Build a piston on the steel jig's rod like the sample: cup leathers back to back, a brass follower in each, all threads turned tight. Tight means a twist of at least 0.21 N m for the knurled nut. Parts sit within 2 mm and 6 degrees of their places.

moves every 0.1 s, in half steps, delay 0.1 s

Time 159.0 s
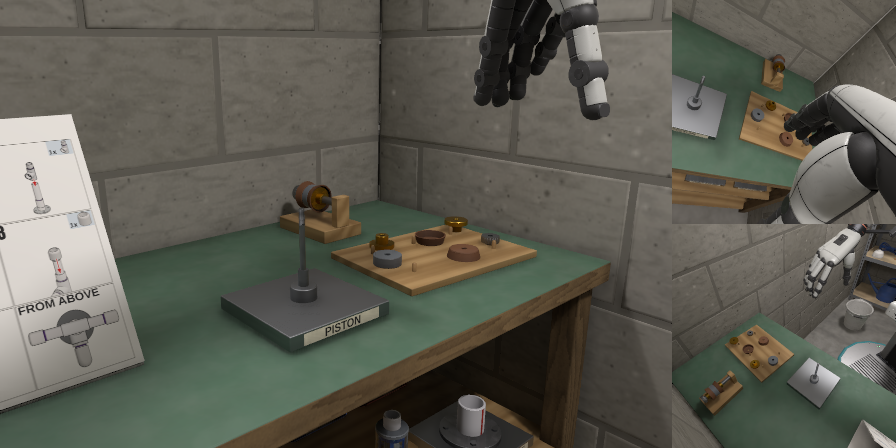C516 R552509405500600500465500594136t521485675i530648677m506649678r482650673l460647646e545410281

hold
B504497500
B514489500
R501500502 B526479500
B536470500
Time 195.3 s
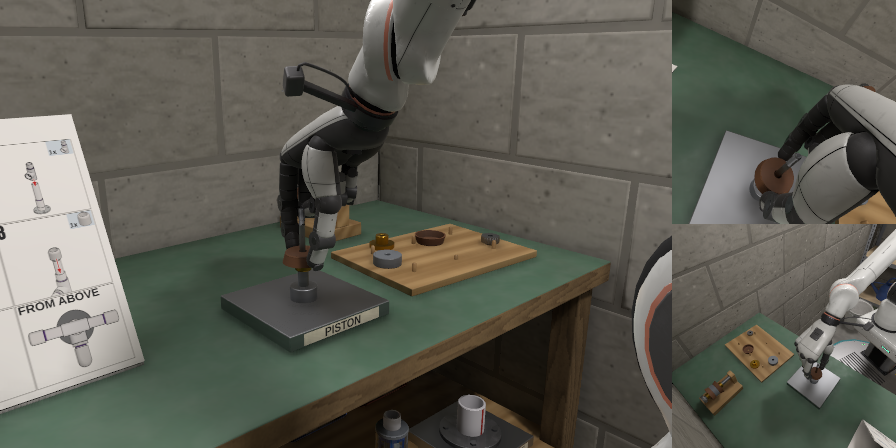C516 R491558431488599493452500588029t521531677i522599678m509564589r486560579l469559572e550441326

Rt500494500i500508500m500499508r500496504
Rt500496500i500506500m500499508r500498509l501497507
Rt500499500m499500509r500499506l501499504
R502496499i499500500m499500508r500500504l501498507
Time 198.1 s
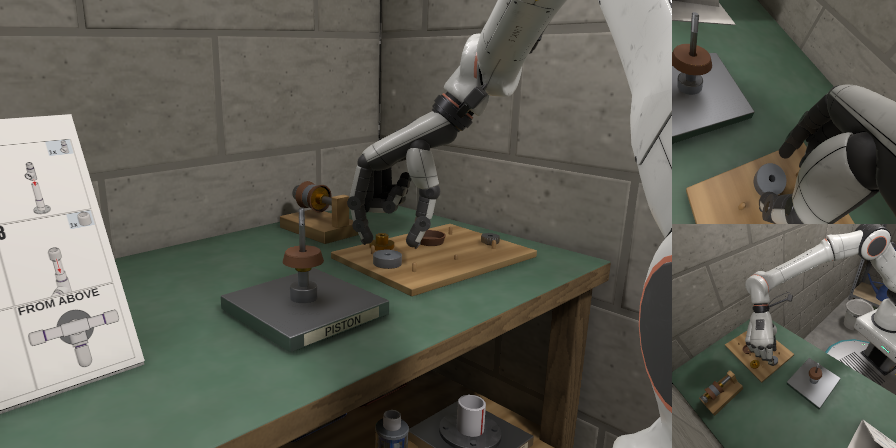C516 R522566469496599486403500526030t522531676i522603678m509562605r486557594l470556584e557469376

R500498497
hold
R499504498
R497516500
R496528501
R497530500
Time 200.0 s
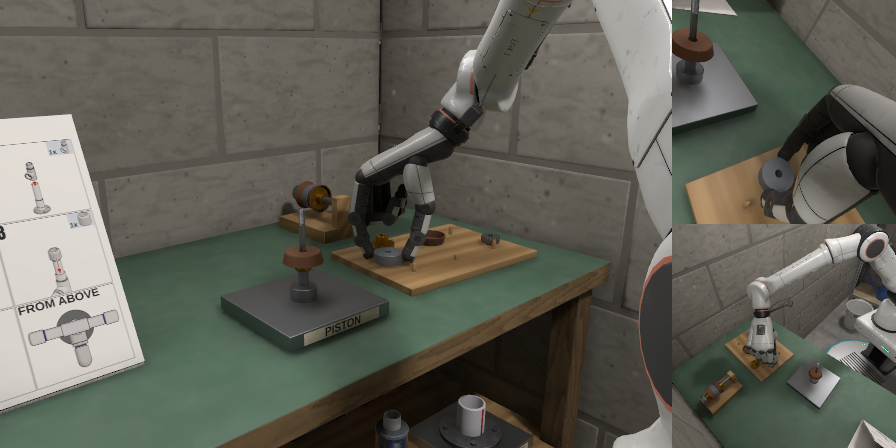C516 R521569469497599487403500526023t521535676i522597678m509562599r486557588l470556579e556469376

R497416492500518500500m500500496r500501496l500501497
R488414479500528500500m500500496r499501496l500501497
R477424467500534500500m500500496r499501496l500501497
R466434455500536500500m500501496l500501497
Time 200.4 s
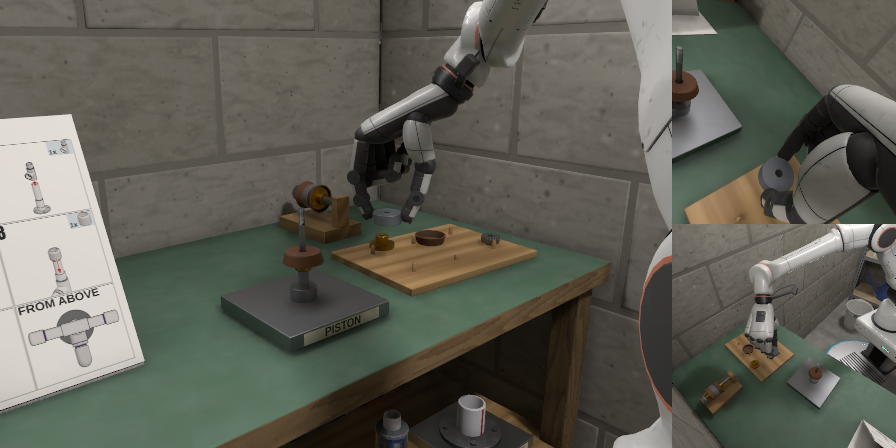C516 R519552467494599488409500541023t521535676i522597678m509562593r486558583l470558575e555458364

R458446444500538500500
R455456439500538500500m500502498r500502498l500501499
R452462436500536500500
R451468434500536500500
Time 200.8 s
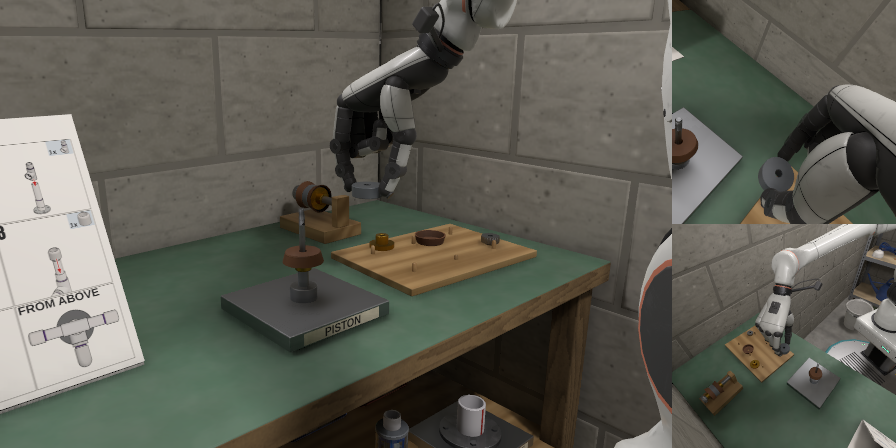C516 R510541455491599490424500565024t522535676i522597678m509564590r486559580l469559573e552446343

R450472432500536500500m500500499r499502499
R449476431500538500500
R450478432500532500500
R448482434500522500500
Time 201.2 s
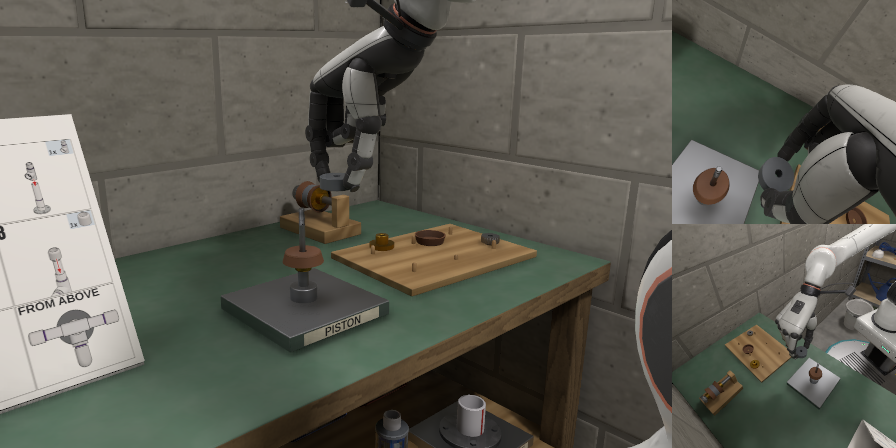C516 R499536441488599493445499584024t522535676i522597678m509564589r485561579l469559572e552440323

R456492445498512501500
R472512464
R488524484497500500500
R498516494
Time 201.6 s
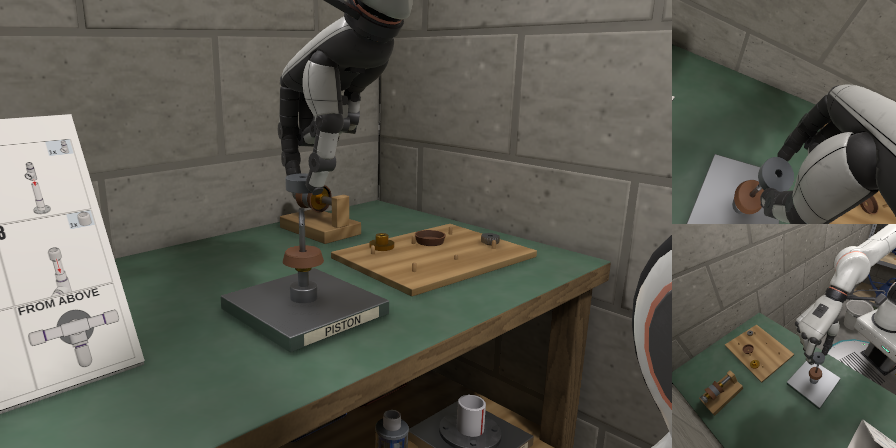C516 R491536431488599494452499588024t522535676i522597678m509564589r485561579l469559572e553440317

hold
R502498499
hold
hold
R503502500
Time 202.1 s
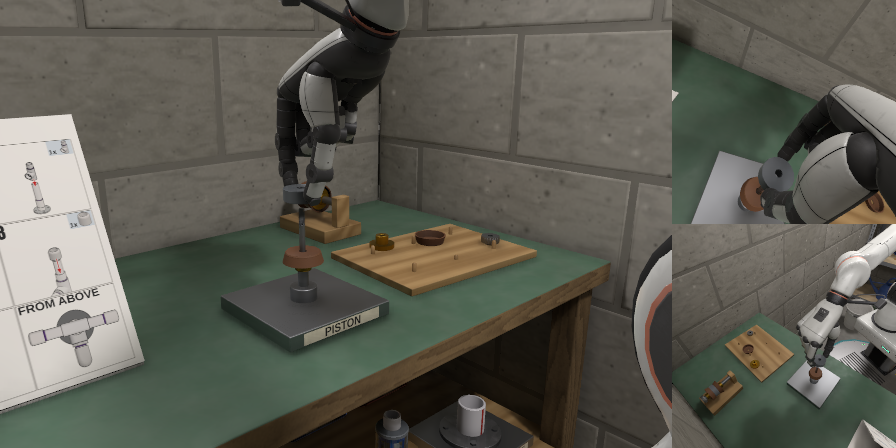C516 R490538431488599493452500588024t522535676i522597678m509564589r485561579l469559572e553440317

R503504500
R503506500
R500506500
R500508500
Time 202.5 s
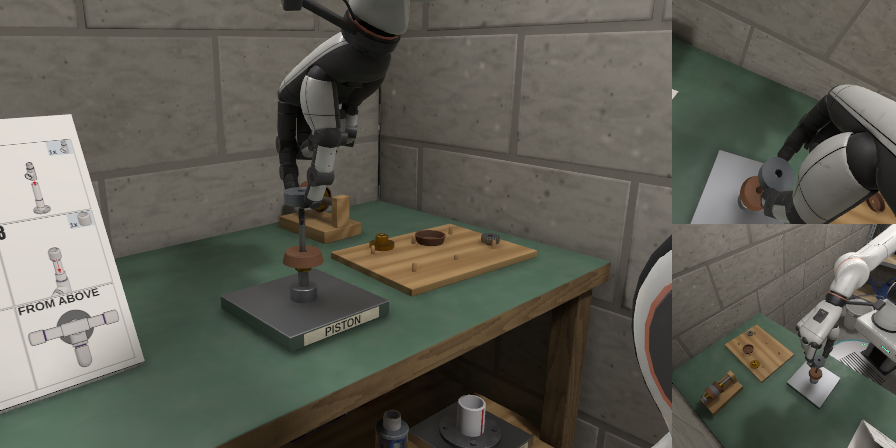C516 R491539431488599493452500588024t522535676i522597678m509564589r485561579l469559572e553440318

R502508499
R502508499
R502508499
R502510499
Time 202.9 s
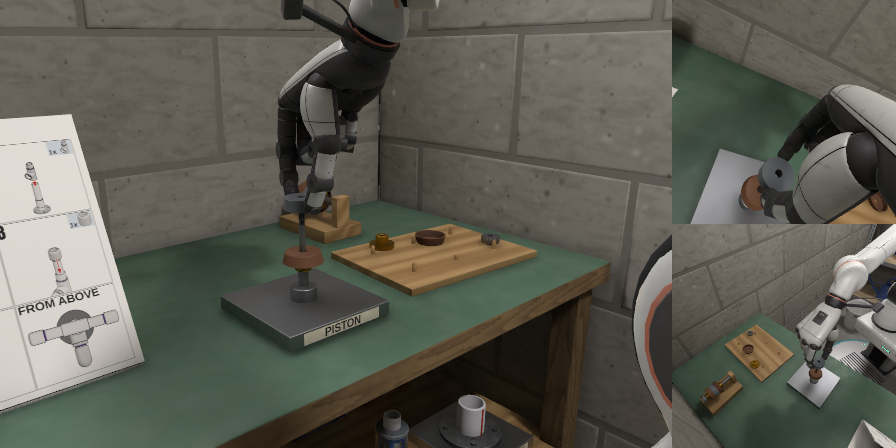C516 R491541431488599493452500588024t522535676i522597678m509564589r485561579l469559572e552440319

R502508499
hold
hold
hold
R502516499
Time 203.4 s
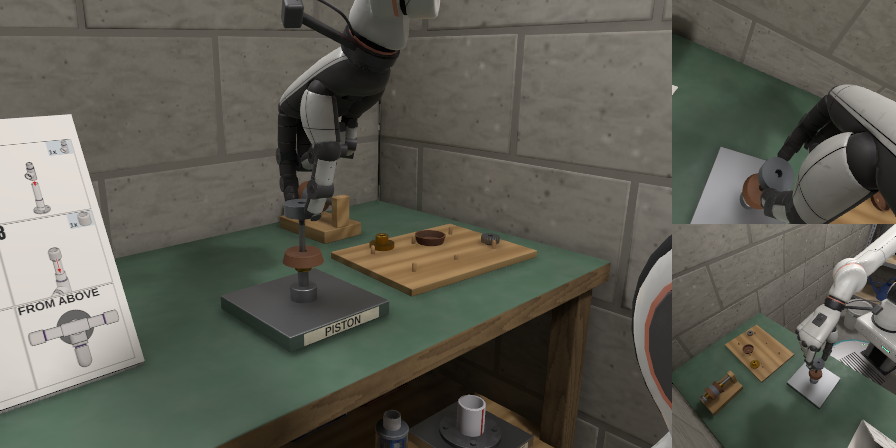C516 R491542431488599493452500588024t522535676i522597678m509564589r485561579l469559572e552440319

R502534499
R502544499
R502542499
R502534499
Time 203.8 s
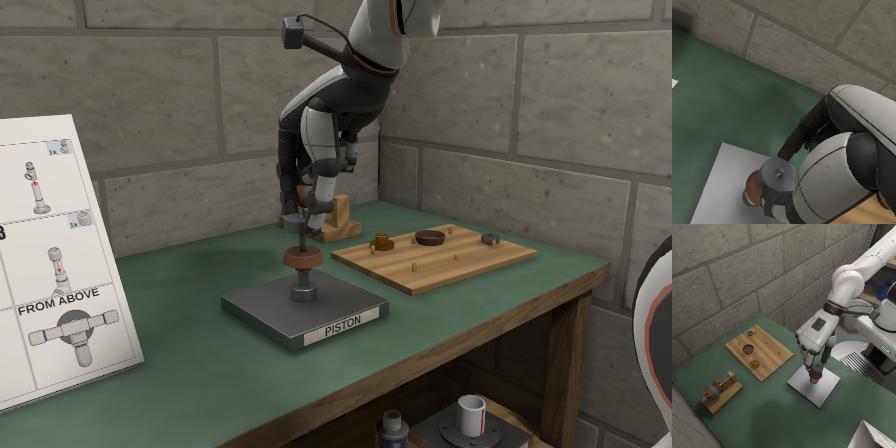C516 R491550431488599493452500588024t522535676i522596678m509564589r485561579l469559572e551440323

R502526499t500508499i500493499
R502514499t500503500i500498500
R502506499t500499500i500501500
Rt500499500
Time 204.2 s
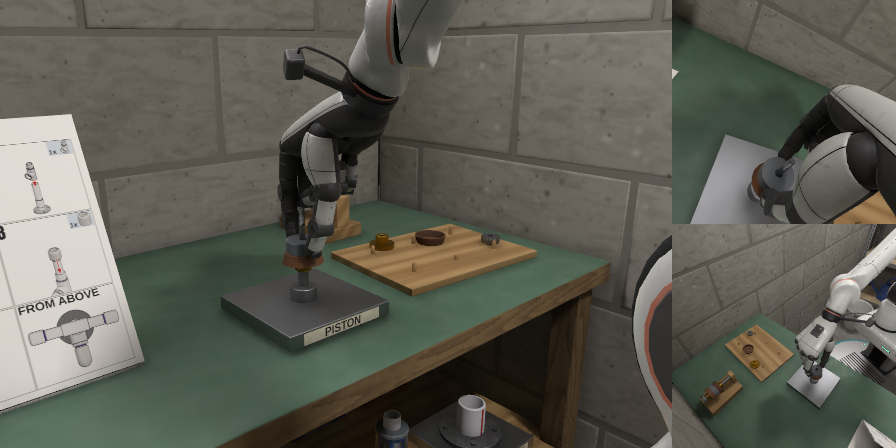C516 R491554431488599493452500588025t522534677i521597678m509564589r485561579l469559572e550441324

Rt500498500i500502500
Rt500498500i500502500
Rt500497500i500503500
Rt500498500i500503500m500499504r500499502l500499502
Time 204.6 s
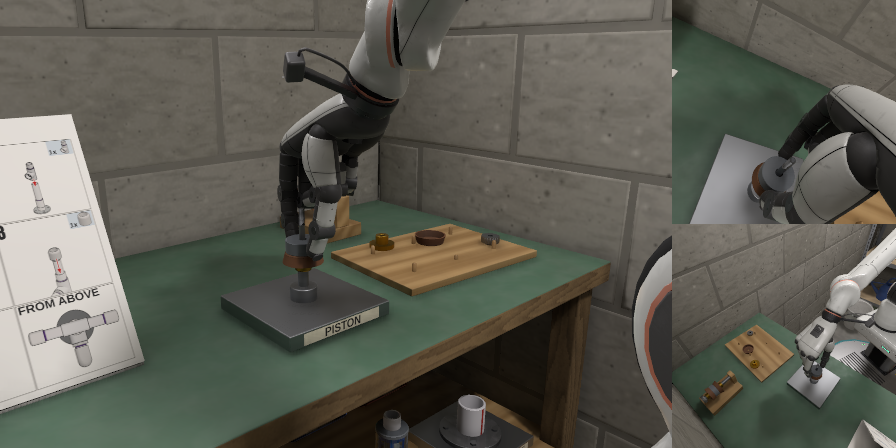C516 R491555431488599493452500588029t522532677i521600678m509564589r485561579l469559572e550441324

R502496499m500498509r500500505l500500504
R502478499m500497511r500498505l500498506
R502452499m500499510r500497509l502496506
R505426504m500500507l501497507
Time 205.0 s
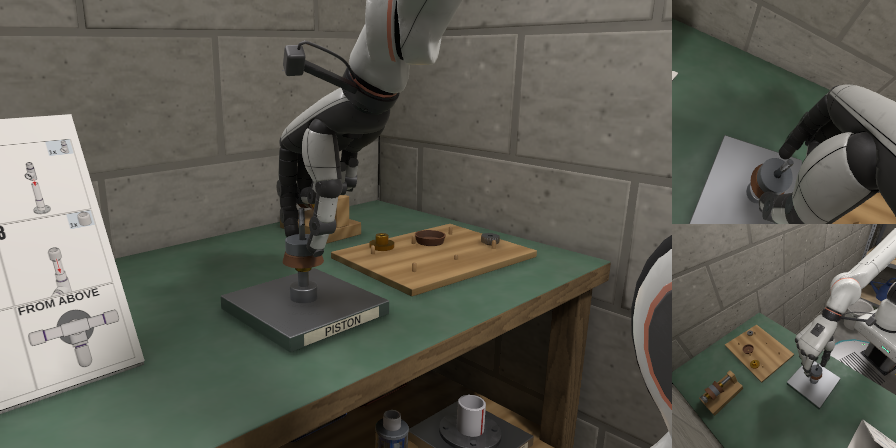C516 R491550431488599493452500588029t522531677i521602678m509561600r485559586l469557579e551440322

R511412512m500500503r500501505l501499505
R531422537m500501503r500500503
R552452564t500499500r500500503l501500502
R565480582t500495500i500504500r500499502
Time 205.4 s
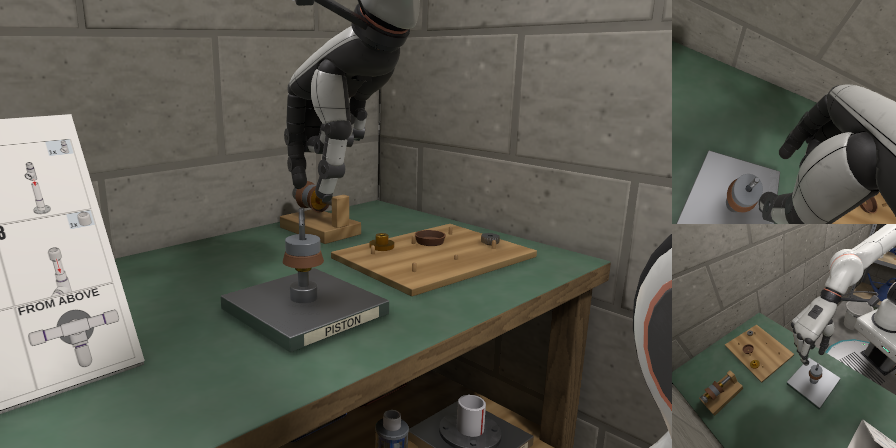C516 R497535439488599494452500588030t522531677i521602678m509562605r486558592l469555584e552440322

R568496586500498500500
R569506584
R569512584
R568516582
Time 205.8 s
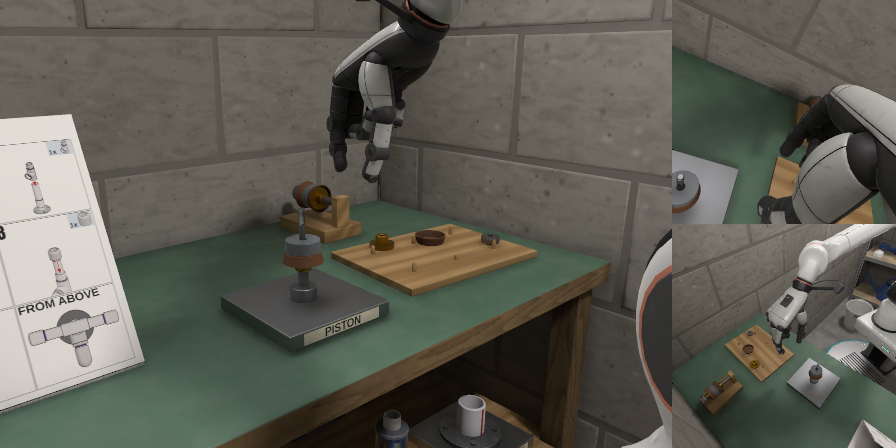C516 R511536457488599493451501587037t521526677i521606678m509562605r486558593l470555585e552444337

R568518582503500500500
R569520584
R568522582
R566526580502500499500
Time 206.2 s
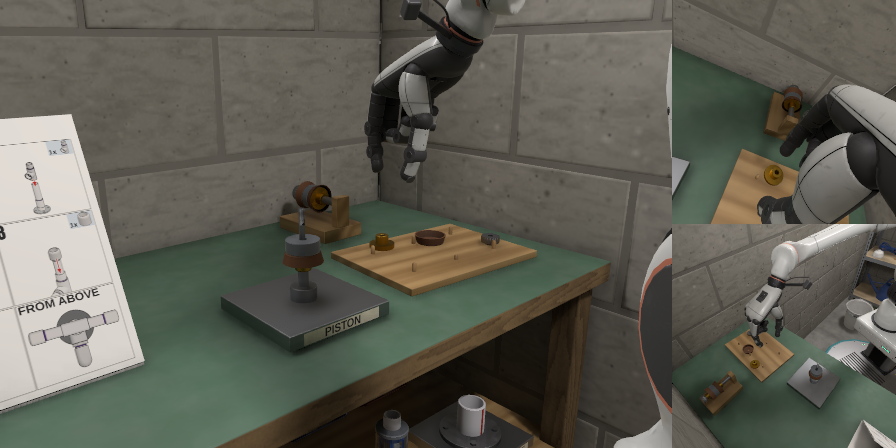C516 R526541476488599493450500587037t521526677i521606678m509562605r486558593l470555585e556451354

R565532579
R563542576503500500500
R557554570
R539564548503500500500
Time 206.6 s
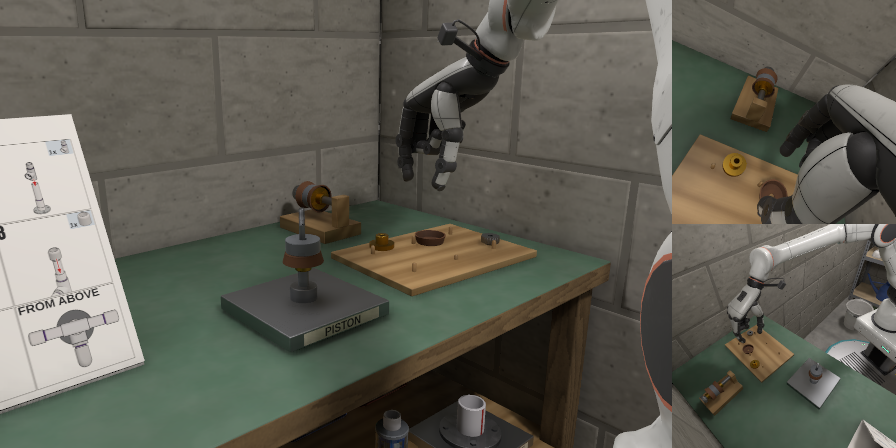C516 R538548491488599492450501587037t521526677i521606678m509562605r486558593l470555585e559460367

R519572523
R505566507
R497554500
R498532497
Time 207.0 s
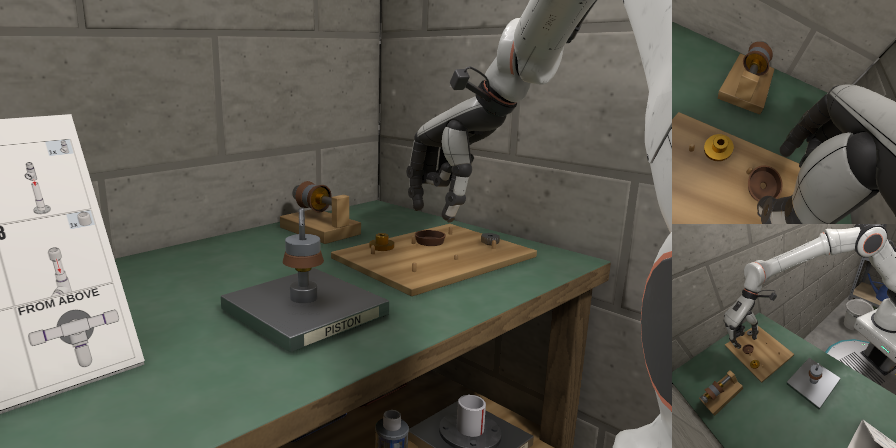C516 R542564496487599493450500586037t521526677i521606678m509562605r486558593l470555585e562469376

hold
R499500498
hold
hold
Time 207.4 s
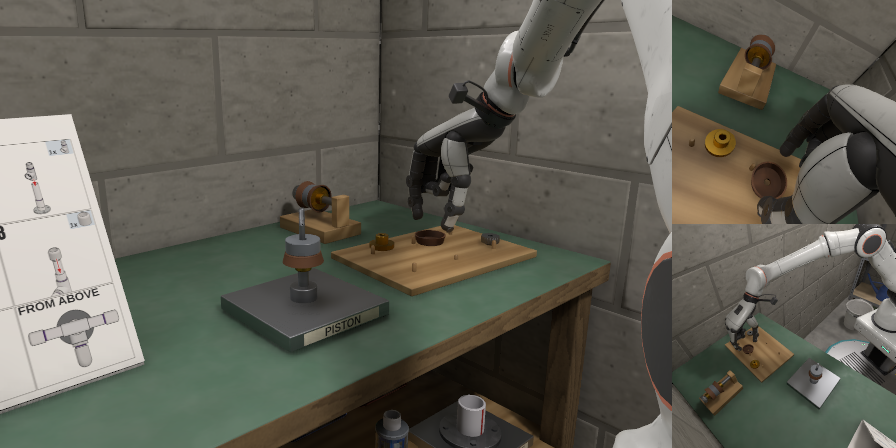C516 R542566496488599493450500587037t521526677i521606678m509562605r486558593l470555585e562470376

hold
hold
R498496497
hold
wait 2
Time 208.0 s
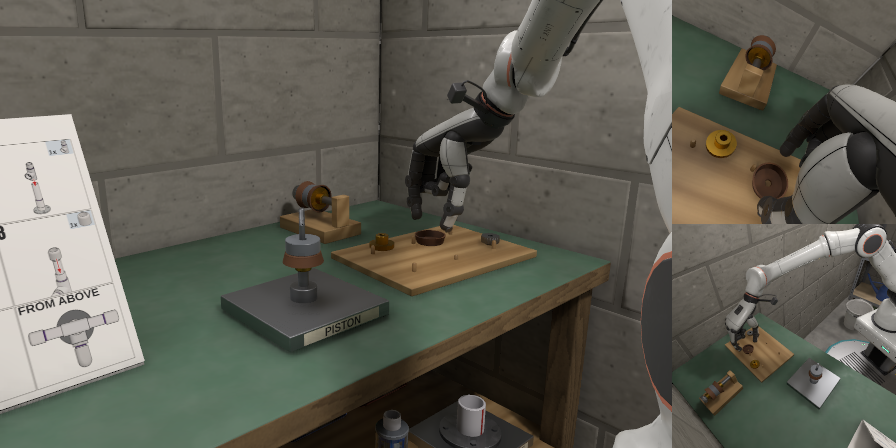C516 R541566496488599493450500587037t521526677i521606678m509562605r486558593l470555585e562469376

R499514498
R500528500
R500534500499500498500
R500524500t500504500i500496500
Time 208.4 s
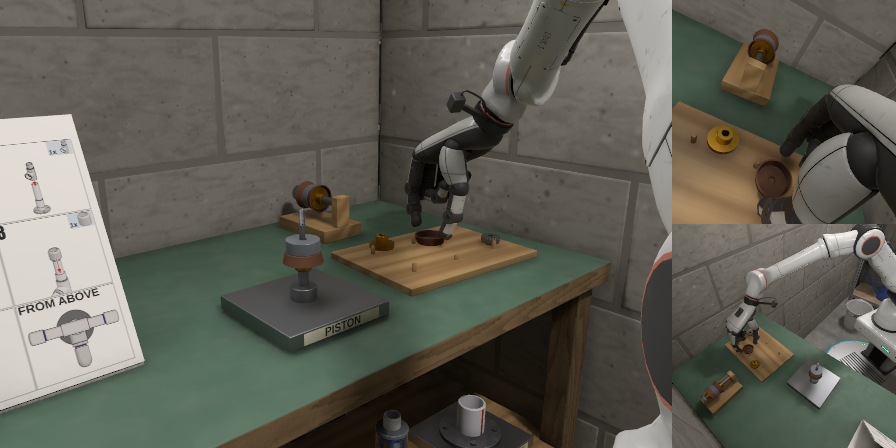C516 R541571496488599493450500586037t521526677i521606678m509562605r486558593l470555585e562471378

R499514498t500507500i500494500
R500506497i500494500
Rt500505500i500494500
Rt500502499i500496499
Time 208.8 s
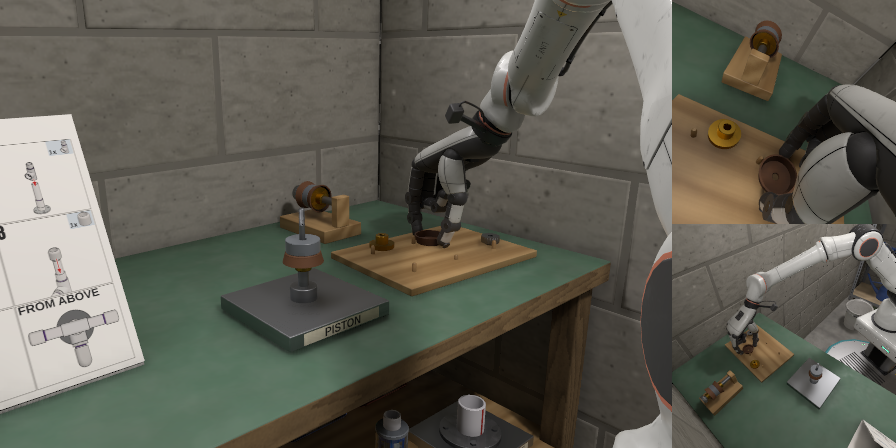C516 R541573496488599493450500586030t521531677i521602679m509562605r486558593l470555585e562472378

Rt500506499i501492498m500500496r500500496l501501497
Rm500499495l501501496
R499494498t501508499i501493499r500500496
R499476498m500500495r500500496l501501496
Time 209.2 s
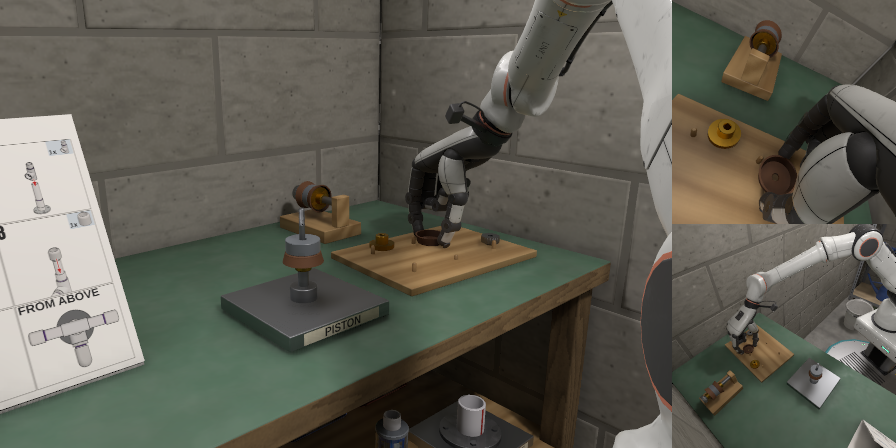C516 R541573496488599493450501587029t521531677i522600678m509561601r486558589l470556581e562472378

R499452498m500500495r500501496
R500426497r500501496l501501497
R497414492m500500496r500501496l500501497
R483412475m500500496r500501496l500501497
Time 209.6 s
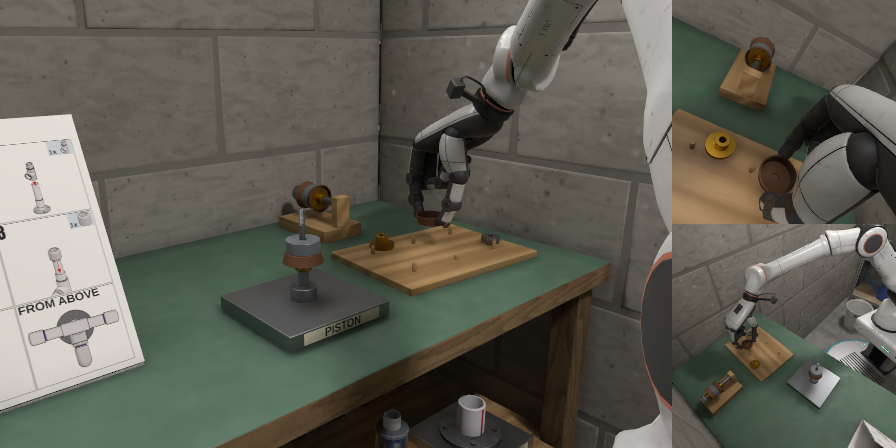C516 R541560495488599493450500587028t522532677i522600678m509561595r486559585l470558577e562467374

R465418454500500500500
R451434437t500507499m500501496r500501497l500501497
R444450427
R438462422498500501500m500502498r499501497l500501498
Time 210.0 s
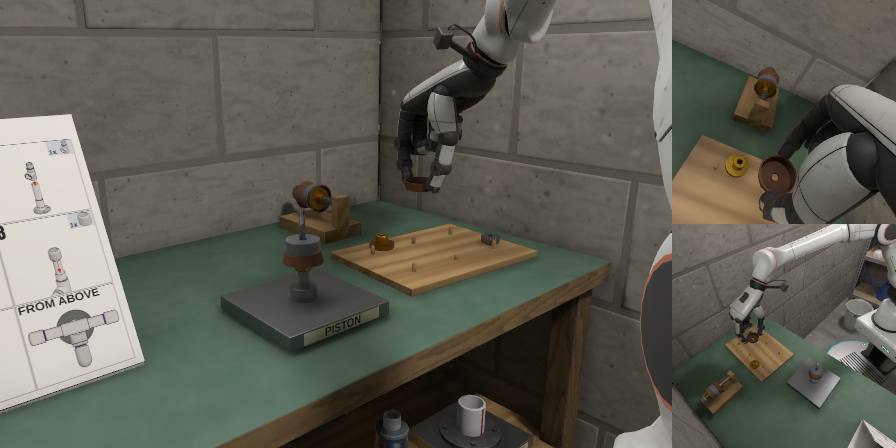C516 R532545483488599494450499587028t522532677i522600678m509562590r486559581l469559573e557455361

R439468421498502501500
R438474419
R438478419
R437480417
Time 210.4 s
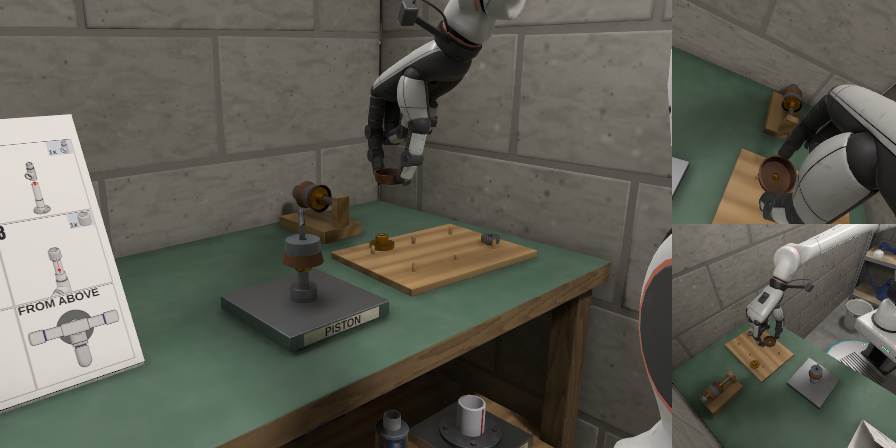C516 R518540466488599494451499587029t521532677i522600678m509564590r485560579l469559572e553446345

R436480416498500501500
R437482417
R437482417
R438484419497500500500
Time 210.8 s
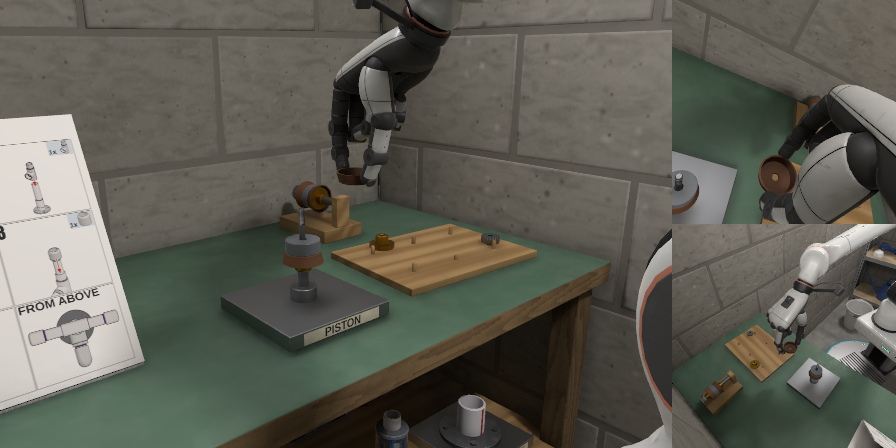C516 R505536449488599495452499588029t521532677i522600678m509564590r485560579l469559572e552441329

R438486419
R444490427
R456496441498500501500
R470512460
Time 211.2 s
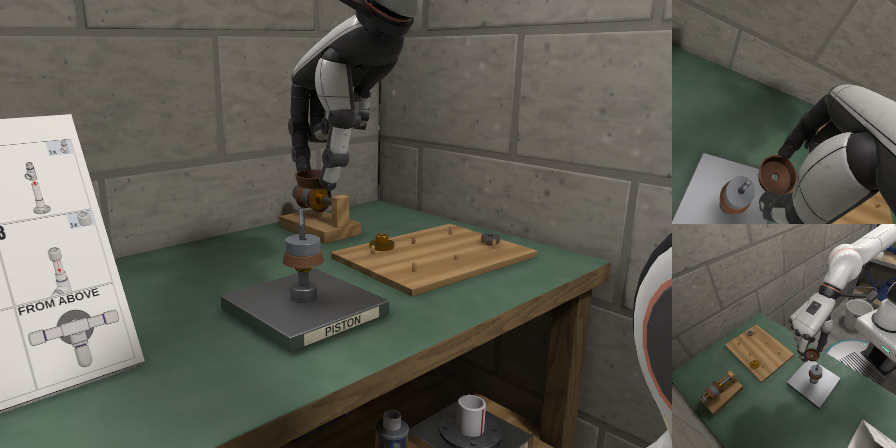C516 R492534433488599494452499588029t521532677i522600678m509564590r485560579l469559572e553440317

R485526479
R495520493
hold
hold
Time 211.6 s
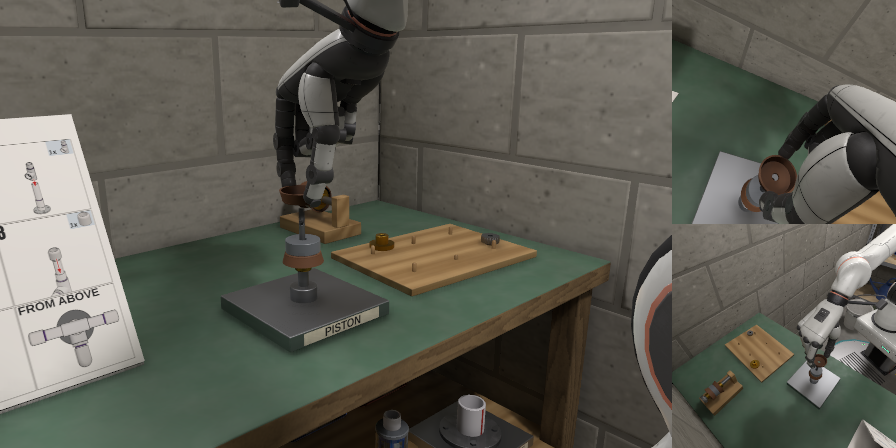C516 R490538431488599494452500588029t521532677i522600678m509564590r485560579l469559572e553440317

hold
hold
R503498500
hold
hold
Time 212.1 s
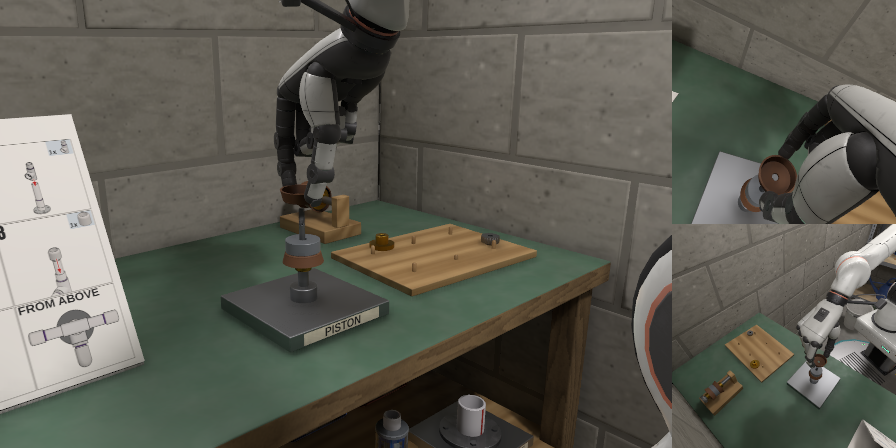C516 R490538431488599494452500588029t521532677i522600678m509564590r485560579l469559572e553440317

hold
R502500499
R502504499
R503506500
R503504500
R502506499
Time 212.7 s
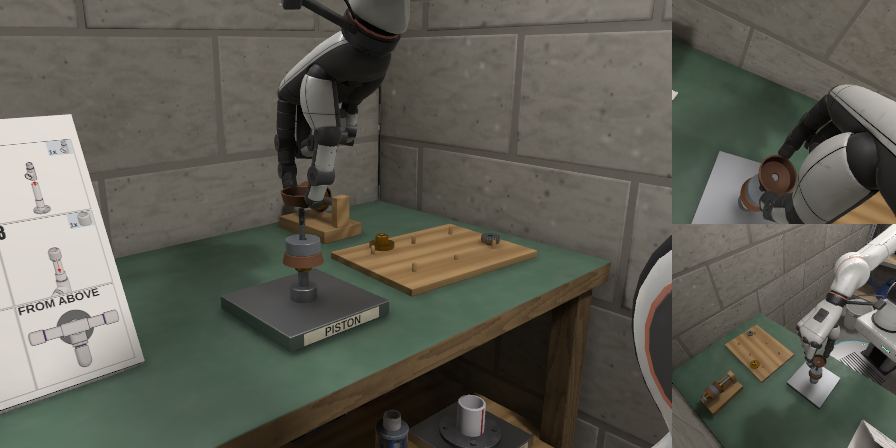C516 R491539431487599494452500588029t521532677i522600678m509564590r485560579l469559572e553440317

R500508497
R500510500
R500508500
R502508499
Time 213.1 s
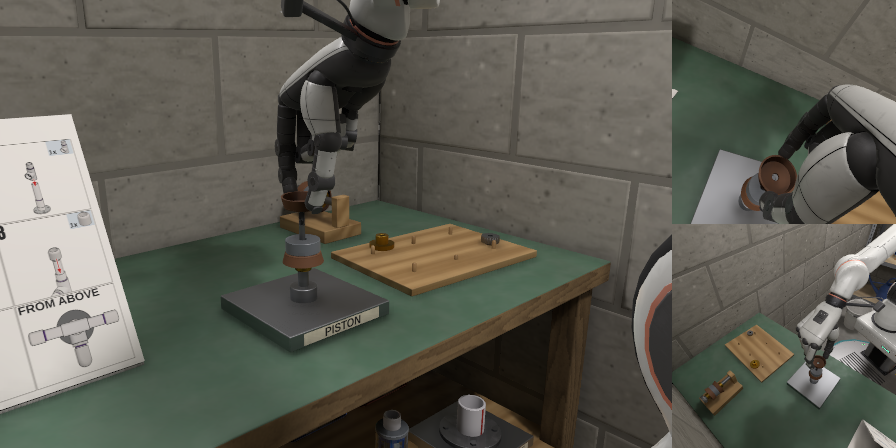C516 R490541431488599494452500588029t521532677i522600678m509564590r485560579l469559572e553440318

R502508499t501508499i500494499m500500499r500502500
R502508499
R502502499
hold
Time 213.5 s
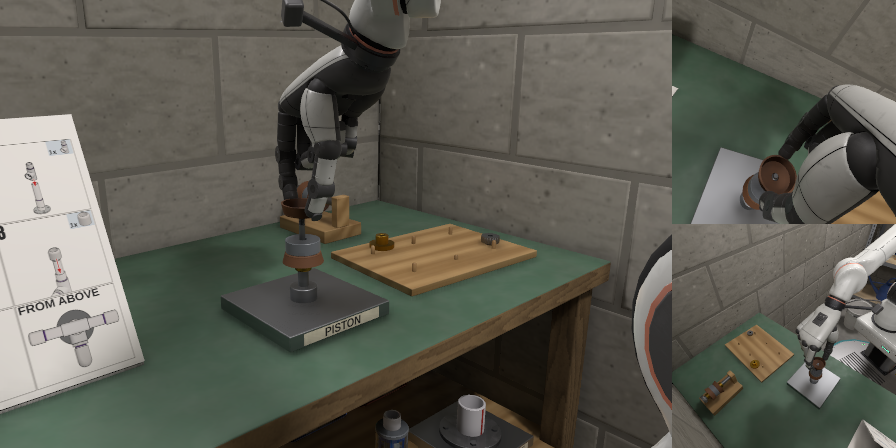C516 R491542431488599493452500588029t522532677i521600678m509564589r486561580l469559572e552440319

hold
R502516499
R502536499
R500540500
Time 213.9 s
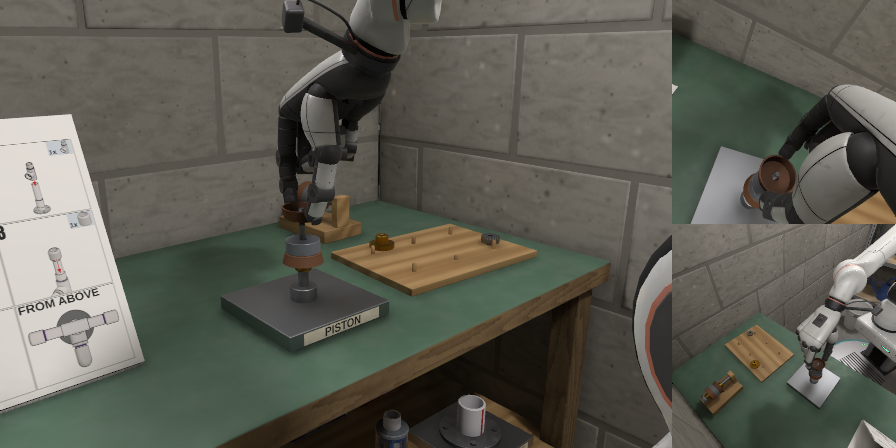C516 R491546431488599493452500588029t522532677i521600678m509564589r486561580l469559572e552440320

R500530500t500505499i500495499
R502516499t500502500i500498500
R502506499t500499500i500501500
Rt500499500i500502500
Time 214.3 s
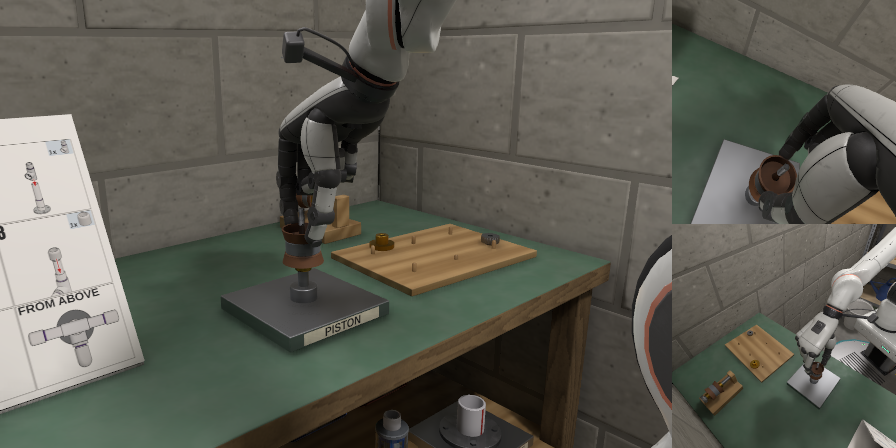C516 R490550431488599493452500588030t522531677i521601678m509564589r486561580l469559572e551440322

Rt500498500i500502500
Rt500498500i500502500
Rt500495500i500505500m500499503r500499502l500499502
Rm500499508r500500505l500500504
Rt499498500m500497510r500499506l501497507
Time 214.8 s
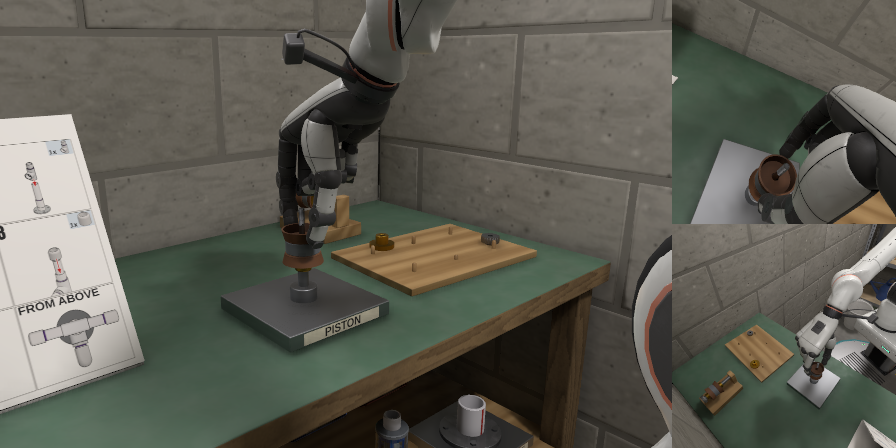C516 R491551431488599494452500588036t522527677i521605678m509563591r486561581l469559573e551440322

Rm500499510r500495507l501498504
R502478499m499500508r500496506l502497505
R503454500r500498506l501499506
R507430510m500501503r500501505
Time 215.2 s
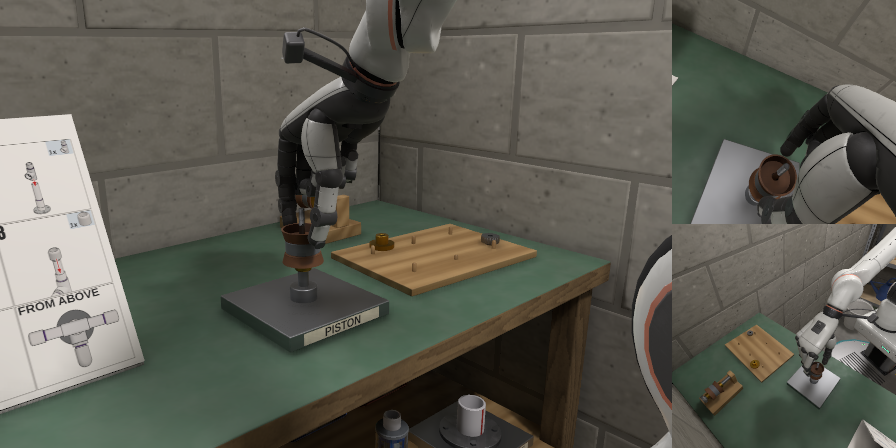C516 R491548431487599494452500588037t521526677i521607678m509561603r486557589l470556580e552440320

R512424521r500500503
R525442546499500498500
R539470573500500497500t500503500i500498500m500500501
R545496588501498494500t500506500i500495500
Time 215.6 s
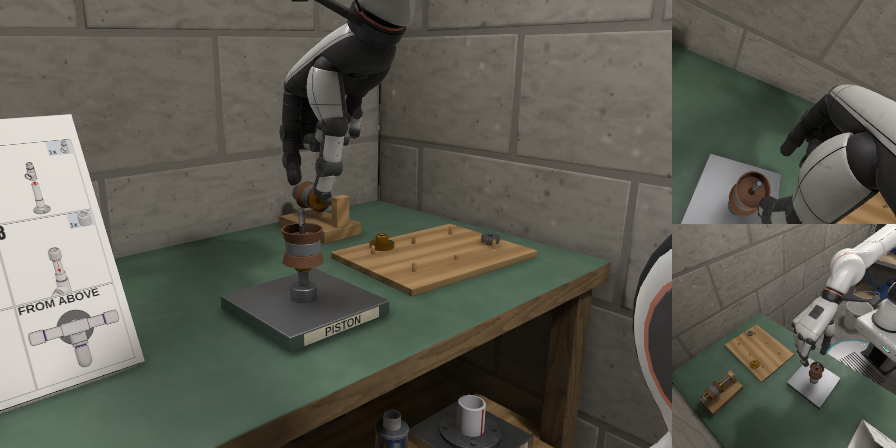C516 R494535438488599494452500588038t521526677i521607678m509562605r486557593l470556584e552440323

R547508591503498493500i500495500
R548516589505500494500t500505500i500495500
R548520589505500494500
R545524585505500494500t501506499i501494499m500500497r500501497l500500498
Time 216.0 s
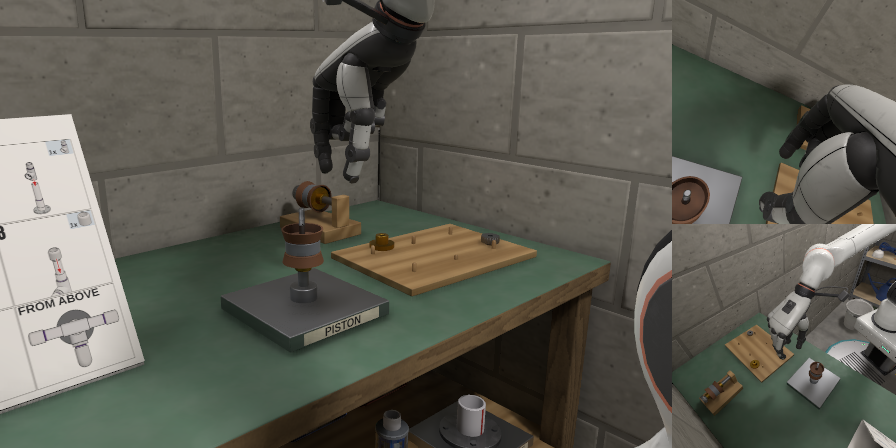C516 R503536456492600495451501587029t521532677i521603678m509562605r486557593l470556584e550443335

R547528587505500494500t500501500i500499500m499500500r500500501l501500500
R544532584507498495500i500499500r500500501l500500501
R543538582507498495500m500500502
R540550574505500494500
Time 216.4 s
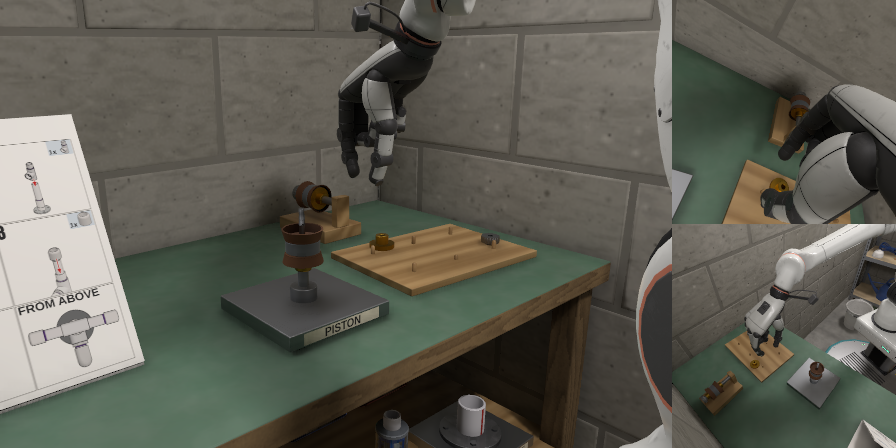C516 R514543477497600497450501587025t521534677i522600678m508562605r486557594l470556585e550452356

R534560562505500494500t500499500
R522570541l501500500
R509570516
R501562502
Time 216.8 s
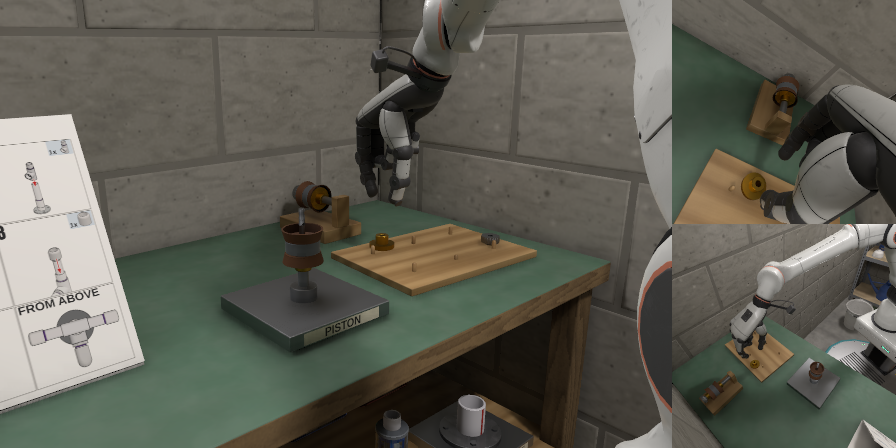C516 R520557489500600498450502586026t521533677i522600678m509562605r486557594l470556585e551460366

R500548497
R500530497
hold
hold
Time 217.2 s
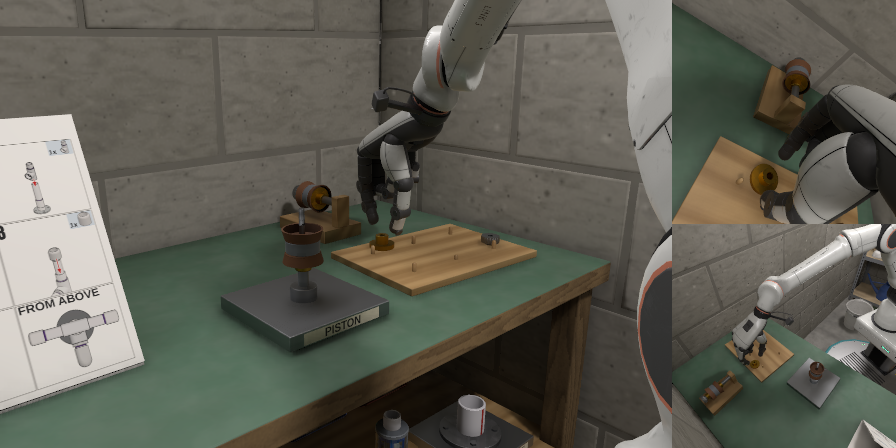C516 R521566489500600499450501587026t521533677i522600678m509562605r486557594l470556585e551461368

R499498498
hold
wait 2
R499498496
hold
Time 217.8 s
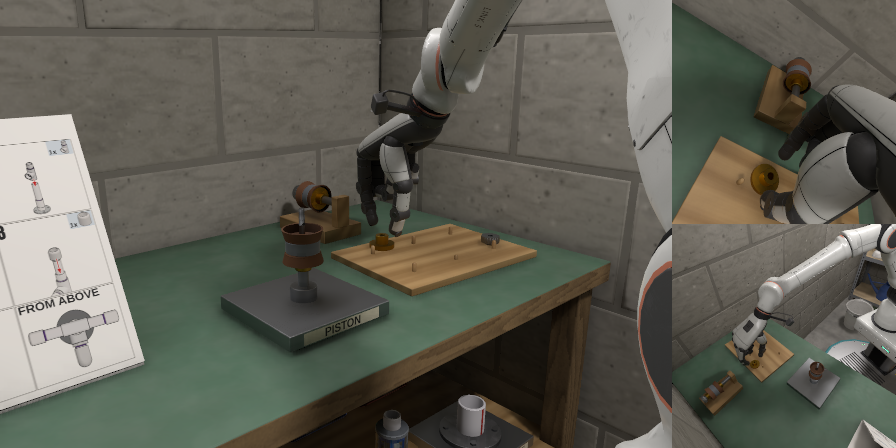C516 R520566489500600499450501587026t521533677i522600678m509562605r486557594l470556585e551461368

hold
hold
R498508501t500505500i499496500
R498520504t500506500
R498526501i500495500
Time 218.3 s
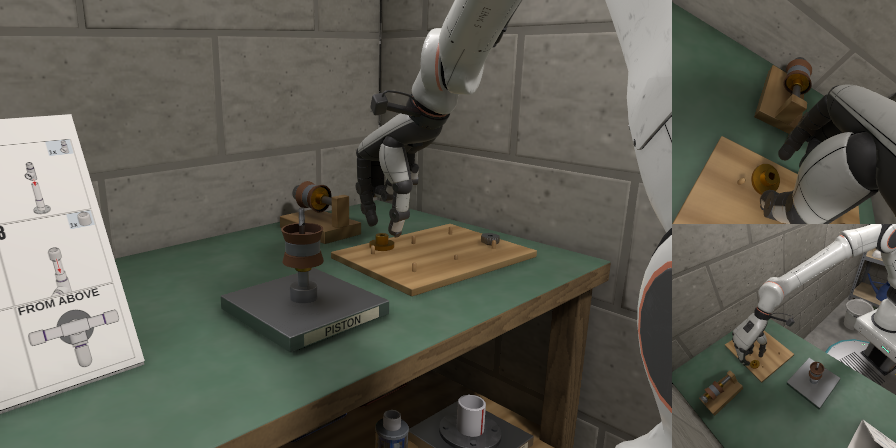C516 R520568489500600499450501587023t521536677i521598678m509562605r486557594l470556585e550462369

R500520500503500500500t500505500i500495500
R500510497t500505500i500495500
R500504497t500505500i500495500
Rt500504500i500494500
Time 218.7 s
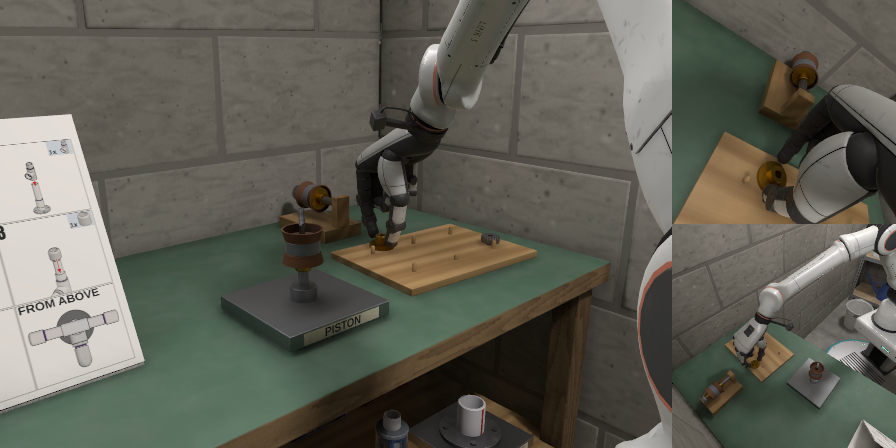C516 R520572489500600500450500587014t521542677i521593678m509562605r486557594l470556585e550463370

Rt500505500i500494500
Rt500505500i501494500
Rt500505500i501494500
Rt500502499i500497499
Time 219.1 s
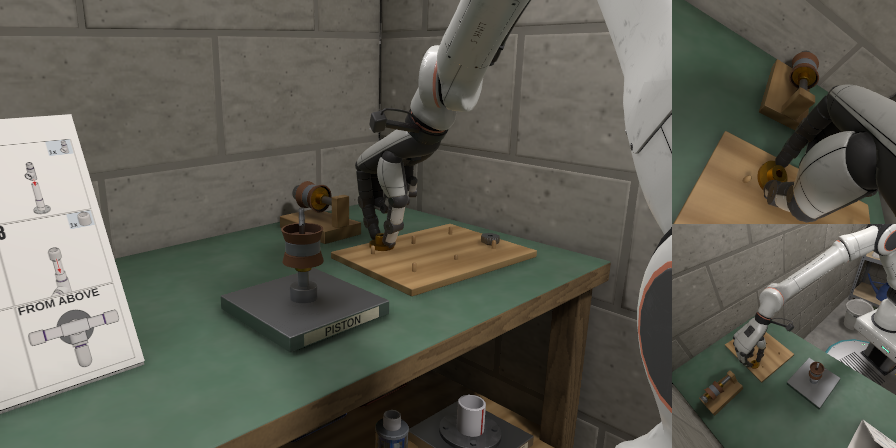C516 R520572489500600500450500587007t521546677i522587679m509562605r486557594l470556585e550463370

Rt501507497i501493497m500500498r500500498l500500498
R500496500t501512496i502488496m500499495r500500496l501500496
R502478499t501513496i502487496r500500496
R502454499m500500495r500500496l501501496
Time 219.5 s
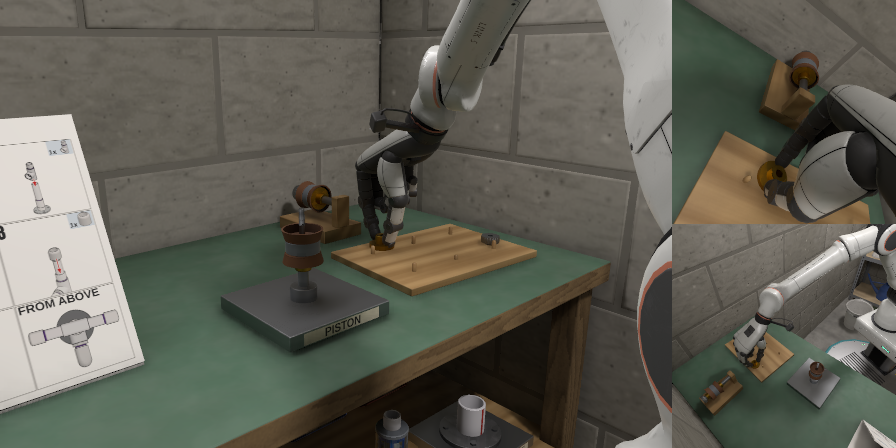C516 R520572489500600500450500587005t522547676i522586678m509561602r486557591l470556582e550462369

R500430497m500500495r500500496l501501496
R498416494r500500496
R491410480m500500496r500501496l500501497
R480414461m500500496r500501496l500501497
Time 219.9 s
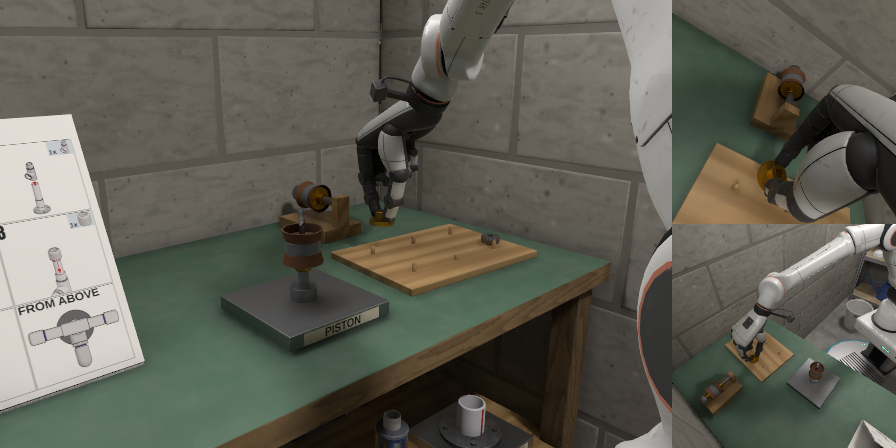C516 R520557489500600501450499587005t522548676i522586678m509562597r486557586l470557578e551457363

R470428440497502500500
R464444428m500500496r499501496l500501497
R460456418
R456464413t500511497m500501497r499502498l500501498
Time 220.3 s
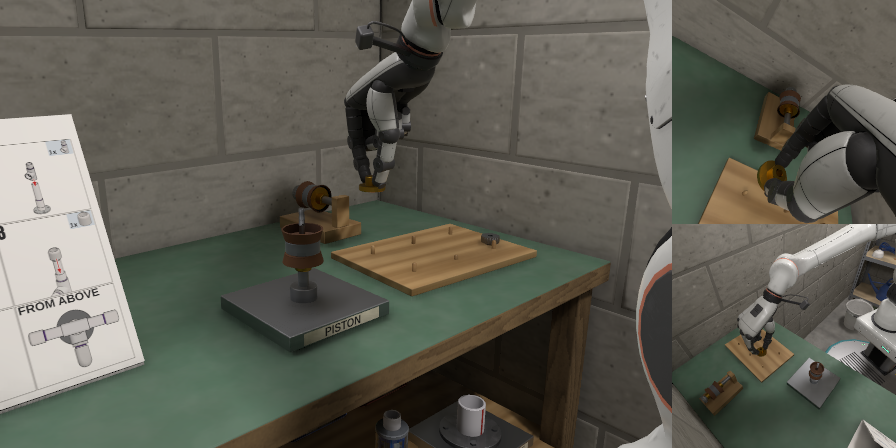C516 R513542476500600500451500587005t522548676i522586678m510562592r486558582l470558574e549448348

R458470412
R456476409497502500500m500502498r500502499l500501499
R456478409
R457480411
